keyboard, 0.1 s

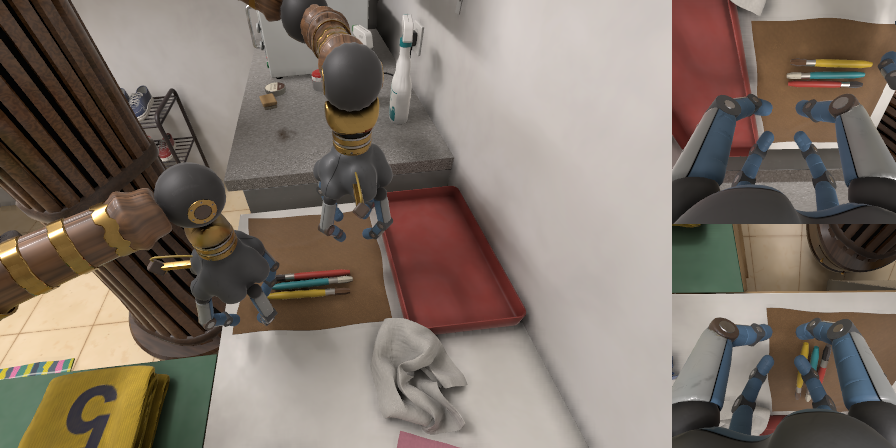R -195 537 292, 0 100 0, 64 0 77, 54, tips 0 -37 179, 37 0 179, 0 37 179, -36 0 179. L 10 454 419, -1 100 1, -65 0 -76, 53, tips 0 37 179, 36 0 179, 0 -36 178, -36 0 179. Base. Camera 1419, -4 74 68, 100 5 0

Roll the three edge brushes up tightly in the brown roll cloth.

R> f1 L> a1 f7 s16 q1
